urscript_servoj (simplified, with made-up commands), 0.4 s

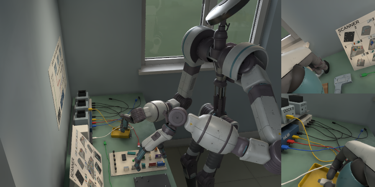R joints 3 12 -12 109 -33 -106 124, 491 -344 778, 37 -16 -92, -39 -92 0, 1, tips 25 42 134, 27 70 137, 9 56 78. L joints 42 57 -38 123 41 -81 48, 604 274 1052, 0 0 -100, -100 0 0, 119, tips 21 14 152, 30 -130 154, 6 -130 154. Torso joints 568. Base. Camera 1069 1058 1911, -40 -78 -49, -89 46 1
right: servoj([0.0585, 0.2058, -0.2054, 1.8992, -0.5846, -1.8504, 2.1664])
right: rq_move(253)
right: set_thumb([0.025, 0.042, 0.134])
right: set_index([0.027, 0.070, 0.137])
right: set_middle([0.009, 0.056, 0.078])
left: servoj([0.7315, 0.9955, -0.6618, 2.1452, 0.7076, -1.4124, 0.8418])
left: rq_move(0)
left: set_thumb([0.021, 0.014, 0.152])
left: set_index([0.030, -0.130, 0.154])
left: set_middle([0.006, -0.130, 0.154])
set_torso([0.568])
set_base([0.000, 0.000, 0.0000])

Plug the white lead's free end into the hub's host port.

right: servoj([0.0385, 0.1814, -0.2854, 1.8151, -0.6252, -1.7445, 2.2275])
right: rq_move(255)
right: set_thumb([0.026, 0.056, 0.127])
right: set_index([0.029, 0.057, 0.129])
left: servoj([0.7304, 0.9934, -0.6639, 2.1422, 0.7068, -1.4117, 0.8411])
left: set_thumb([0.021, 0.013, 0.152])
set_base([0.000, 0.000, 0.0002])
